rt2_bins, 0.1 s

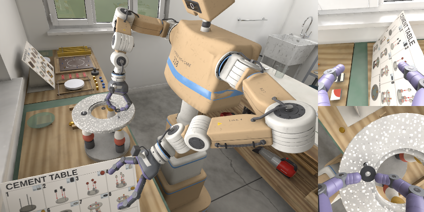R 417 -9 1080, 13 18 -97, 80 -60 0, 21, tips 0 -24 130, 0 14 132. L 516 381 1103, 81 0 -58, -1 -100 0, 98, tips 0 58 146, 0 -57 146. Base. Camera 573 700 1634, -38 -72 -59, -91 41 8

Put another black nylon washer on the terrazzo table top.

0 128 130 124 128 128 128 242 128 128 128 128 128 128 128 128 128 128 128 128 56 128 128 128 128 128 128 128 128 128
